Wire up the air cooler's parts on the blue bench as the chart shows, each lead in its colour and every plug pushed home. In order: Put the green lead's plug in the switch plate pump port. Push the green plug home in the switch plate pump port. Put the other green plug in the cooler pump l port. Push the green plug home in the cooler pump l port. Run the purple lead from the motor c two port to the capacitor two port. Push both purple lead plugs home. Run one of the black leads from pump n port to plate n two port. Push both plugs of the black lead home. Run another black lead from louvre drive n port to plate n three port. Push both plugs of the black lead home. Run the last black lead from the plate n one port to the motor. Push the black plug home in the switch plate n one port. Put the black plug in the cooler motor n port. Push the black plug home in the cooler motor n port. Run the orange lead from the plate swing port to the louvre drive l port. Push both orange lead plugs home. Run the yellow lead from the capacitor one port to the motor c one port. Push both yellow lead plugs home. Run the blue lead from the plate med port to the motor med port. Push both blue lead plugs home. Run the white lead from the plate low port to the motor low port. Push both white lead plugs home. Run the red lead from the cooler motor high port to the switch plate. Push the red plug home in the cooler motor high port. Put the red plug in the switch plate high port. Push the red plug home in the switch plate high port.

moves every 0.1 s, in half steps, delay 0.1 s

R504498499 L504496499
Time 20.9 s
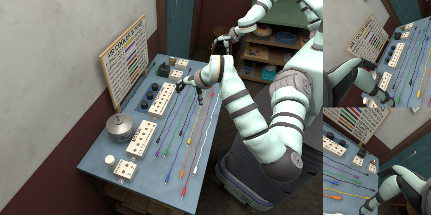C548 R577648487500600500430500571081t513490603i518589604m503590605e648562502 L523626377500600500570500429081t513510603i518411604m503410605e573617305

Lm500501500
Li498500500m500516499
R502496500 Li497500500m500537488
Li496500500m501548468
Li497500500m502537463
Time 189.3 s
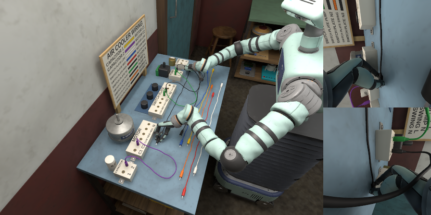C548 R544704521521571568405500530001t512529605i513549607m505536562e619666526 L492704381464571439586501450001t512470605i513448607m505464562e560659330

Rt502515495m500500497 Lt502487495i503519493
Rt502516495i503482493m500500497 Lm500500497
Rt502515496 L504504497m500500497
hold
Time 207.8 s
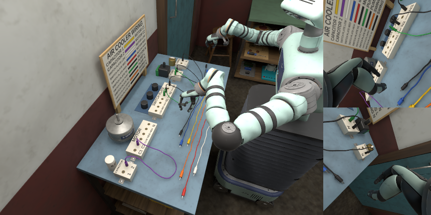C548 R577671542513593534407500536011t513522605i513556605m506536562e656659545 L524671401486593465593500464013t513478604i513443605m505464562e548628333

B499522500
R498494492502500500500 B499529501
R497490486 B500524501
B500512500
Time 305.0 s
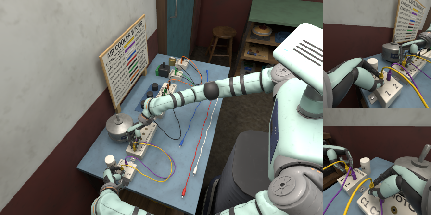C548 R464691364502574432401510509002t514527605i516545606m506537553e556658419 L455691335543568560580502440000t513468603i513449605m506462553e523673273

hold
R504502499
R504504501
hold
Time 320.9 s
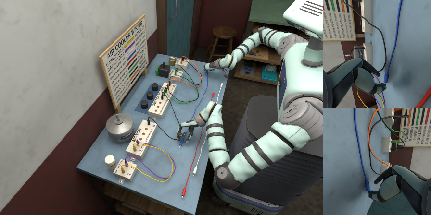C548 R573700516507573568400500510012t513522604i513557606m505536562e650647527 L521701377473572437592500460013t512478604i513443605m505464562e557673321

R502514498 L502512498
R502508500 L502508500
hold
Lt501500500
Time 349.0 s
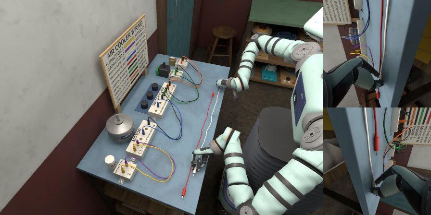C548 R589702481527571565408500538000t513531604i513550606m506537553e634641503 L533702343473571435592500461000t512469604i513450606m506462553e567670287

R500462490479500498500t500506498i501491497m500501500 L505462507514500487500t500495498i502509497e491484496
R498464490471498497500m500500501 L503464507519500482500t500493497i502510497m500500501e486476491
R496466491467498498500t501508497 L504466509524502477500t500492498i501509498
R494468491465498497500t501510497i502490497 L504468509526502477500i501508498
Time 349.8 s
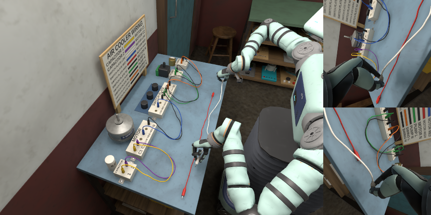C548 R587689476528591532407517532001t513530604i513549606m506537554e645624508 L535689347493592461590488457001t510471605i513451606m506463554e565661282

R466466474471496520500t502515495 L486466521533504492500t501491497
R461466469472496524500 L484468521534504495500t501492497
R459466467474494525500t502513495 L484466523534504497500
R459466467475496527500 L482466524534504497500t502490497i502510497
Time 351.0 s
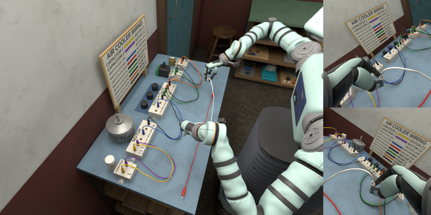C548 R555666450480593468402483514001t513531604i513549606m506538553e644626508 L522667370506592538581518444000t510469604i516451607m506462553e569669285

R461476469481492516500e472518493 L487474529522508500500
R476484480488496511500e481512496 L493482518514504499500
R490490490493498505500t501512496i502487495 L497488507508502498500t505489496i500512495
Rt501508498i502491497 L502494502504500499500t505493498i499508497
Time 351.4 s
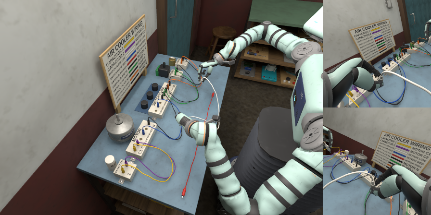C548 R547662444473586457404476512001t513531604i513549606m506538553e640629507 L519662375509586550579525444000t509469604i516451607m506462553e568671289

Rt501507498i501492497 Lt505494499i499507498m500500501
Rt501508498i501492498m500499501 Lt504493498
Lm500500502
Rm500499502
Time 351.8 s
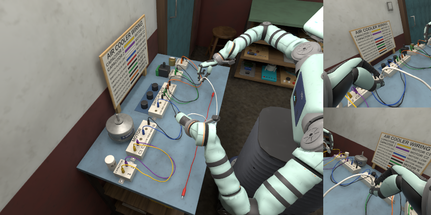C548 R547662444473585455404475512001t512530605i513549606m506538553e640629507 L519662376509585552579525444001t512470604i514450607m506462553e568672289

L502498498
L502500498
hold
hold
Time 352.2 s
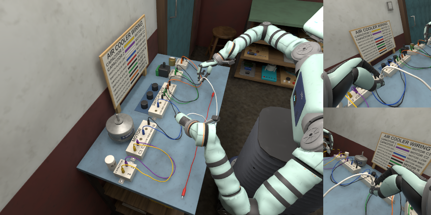C548 R547662444473585455404475512001t513530605i513550607m506537555e640629507 L519662376509585552579525444001t513469604i514450607m506462555e568672289

hold
hold
B501504500
Lt500493498i501509497 B505516500
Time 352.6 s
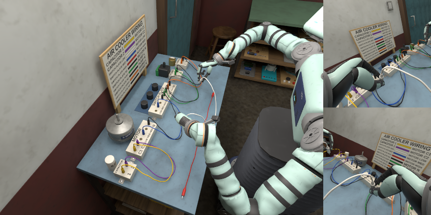C548 R547662444473585455404475512001t513530605i513550607m506537555e639629506 L519662376509585552579525444001t513469604i514450607m506462555e568672289

B510531501
B513541501
B514545501
B513542502
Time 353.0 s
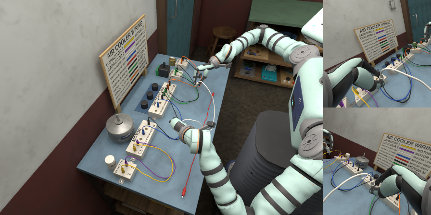C548 R539662434473585455404475511001t513530605i513550607m506537555e631629497 L511662366509585552579525444001t512470604i514451606m506462555e561672279

B510531501
B505515500
hold
R510498510
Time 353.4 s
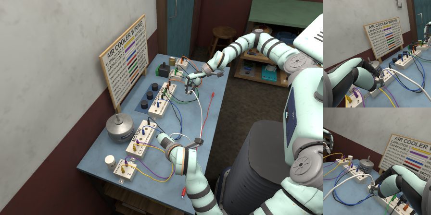C548 R529662421473586456404476511001t513530605i513550607m506537555e623629486 L502663353509585552579525444001t512470604i514451606m506462555e552672268

hold
hold
hold
hold
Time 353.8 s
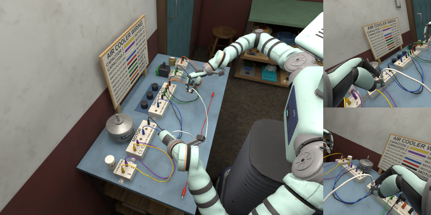C548 R531662423473585455404475511001t513530605i513550607m506537555e623629486 L503662355509585552579525444001t512470604i514451606m506462555e552672268

hold
hold
hold
hold
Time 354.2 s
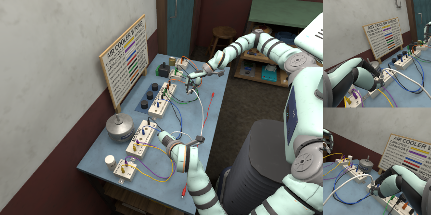C548 R530662422473585455404475511001t513530605i513550607m506537555e623629486 L503662354509585552579525444001t512470604i514451606m506462555e552672268

hold
R487500496496498503500 L493500507504502501500
R471504496493496507500 L481504518510504500500
R448510494490492512500 L465508531516508501500
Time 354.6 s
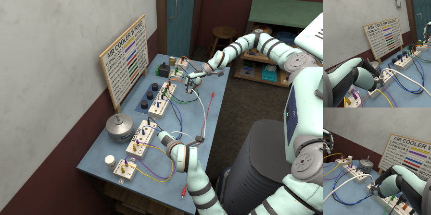C548 R529662422473585454404475511001t513530605i513550607m506537555e622630486 L502662355509584553579526444001t512470604i514451606m506462555e552672269

R427514490485490515500t501509497 L453512542520510500500
R415516492483490516500t502510497i502490497 L444516546520510498500t501490497i501509497
R412516497484490511500t502512496i502489496m500501499 L438514547520510496500t501489497i501510497m500500499e477506572
R411512505486494501500t502513496i502487496m500501498 L431510546511506492500t501488496i501512496e464488574
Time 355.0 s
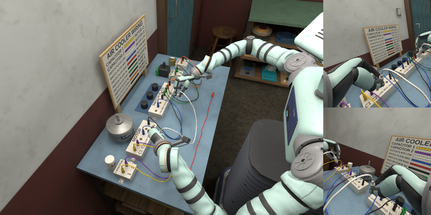C548 R514665420469577444406467507000t513530605i513550607m506537555e612637482 L492665364515576563575533443001t511470604i514451606m506462555e550675279

R412510517488500490500t501514495i502486495e425488460 L429510542501502485500t502487495i502513495m500500498
R423514523490502482500t501515494i502485494 L434518535494500481500t502486495i502515495
R441524520490500478500 L444528527491498477500t503485495
R460538514489500476500t502514495 L461538518489498474500t502486495
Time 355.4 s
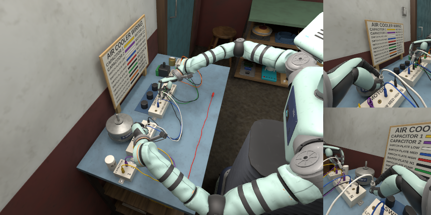C548 R493670423478572435403476507000t513531604i513550606m506538553e594638471 L475670374527572564577524440000t511469604i513451606m506462553e538667296

R475550507489502474500 L476548511489498474500
R489548504491502477500 L487546505490498478500
R496538501495502483500 L494538501491498483500
R500524500496502489500 L500524500494498489500
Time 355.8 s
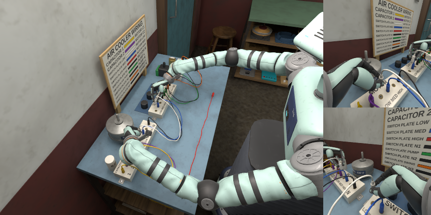C548 R488681424491570429400495508000t513531604i513549606m506538553e588643463 L470681376541570559580505440000t511469604i513450606m506462553e535662303

R500512500498500492500 L502514500497500494500
R502504500t501510497i502488496 L502504500498500498500t502488496i502514495
Rt500506498i501491497 Lt502493498i502510497
Rm500499501 Lt502494498i502509497m500500501
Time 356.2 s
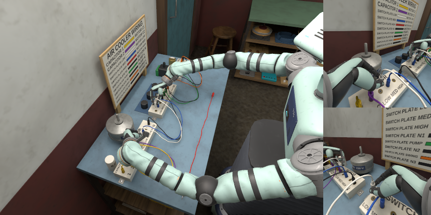C548 R488684424494570428400500508001t513530605i513549606m506538553e587644461 L469684376544569558580500440000t511469604i513450606m506462553e534662304

Lt502493498
Lm500500502
Li501508498
hold
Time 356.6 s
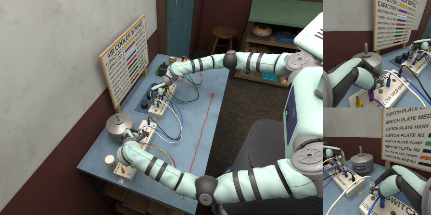C548 R488684424494570429400500508001t512529605i513549606m506537554e587644461 L469684376543569557580500440001t511470604i514451606m506462554e534662304

L504494499
hold
hold
hold
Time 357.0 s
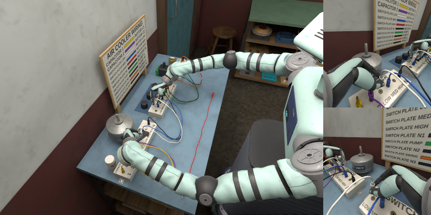C548 R488684424494570429400500508001t512529605i513549606m506537554e587644461 L469684376543569557580500440001t511470604i514451607m506462555e534662304

R504504497498500500500 L504504499500500498500
R503512495498500498500 L504512499499500494500
R503514495498500498500 L504514499499500494500
R503514495498500498500 L506514499497500496500
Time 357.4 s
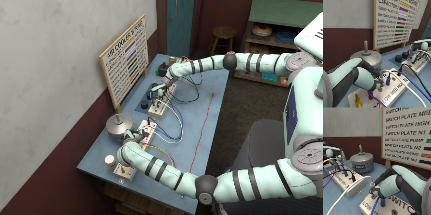C548 R488687424495569428400501508001t512529605i513549606m506537554e586646460 L470686376545568557580497440001t511470604i514451607m506462555e534661305

R504514497 L506512499
R504510499 L504508499
R502506500 L502506500
R502506500t501509497i502490497 L502504500
